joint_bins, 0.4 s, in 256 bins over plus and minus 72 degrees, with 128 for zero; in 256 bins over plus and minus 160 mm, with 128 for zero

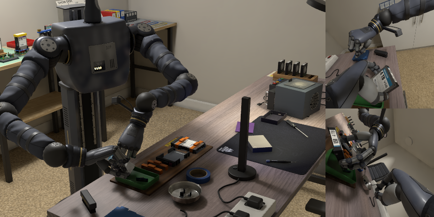R joints 46 50 -50 70 -37 51 67, 641 -242 106, 54 47 -70, 3 81 58, 0, tips 14 37 123, 19 48 125, 6 44 68, -10 41 61, -21 40 55. L joints 63 5 -75 80 62 -55 28, 500 -180 71, -24 -22 -95, -67 74 0, 63, tips 15 -9 125, 23 -86 125, 7 -86 125, -10 -43 56, -22 -42 51. Torso joints 623. Base. Camera 1704 -905 798, -74 57 -36, 61 79 -1

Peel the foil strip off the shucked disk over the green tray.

128 128 128 128 128 128 128 0 128 128 128 128 128 128 128 128 128 128 128 128 128 128 128 122 130 139 118 154 131 109 128 128 128 128 128 128 128 128 128 128 128 128 128 128 128 128 128 128 128 128
